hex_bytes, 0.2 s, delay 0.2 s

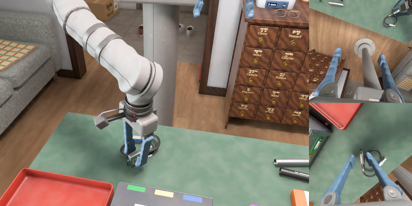R -49 575 505, -8 100 2, -62 -6 78, 36. L 182 271 729, 0 100 0, -100 0 5, 124. Camera 621, 0 62 78, 100 0 0

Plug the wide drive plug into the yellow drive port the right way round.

7EA8047E57D59C2817B67800800800800800800000
